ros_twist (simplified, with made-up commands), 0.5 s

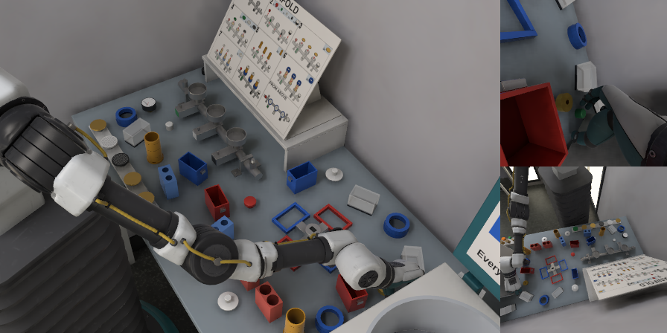R 460 -692 22, 1 -50 -86, 100 -3 3, 53, tips 15 13 125, 24 81 125, 6 81 126, -10 41 66, -21 39 60. Base. Camera -266 -835 1186, 52 43 -74, 64 -77 0

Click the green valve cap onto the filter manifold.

twist: {linear: {x: 0.001, y: -0.002, z: -0.010}, angular: {x: 0.00, y: 0.01, z: 0.00}}
gripper: {position: 0.054}
thumb: {thumb_x: 0.000, thumb_y: 0.000, thumb_z: 0.000}
index: {index_x: 0.000, index_y: 0.000, index_z: 0.000}
middle: {middle_x: 0.000, middle_y: 0.000, middle_z: 0.000}
ring: {ring_x: 0.000, ring_y: 0.000, ring_z: 0.000}
little: {little_x: 0.000, little_y: 0.000, little_z: 0.000}
cmd_vel: {linear: {x: 0.000, y: 0.000}, angular: {z: 0.000}}
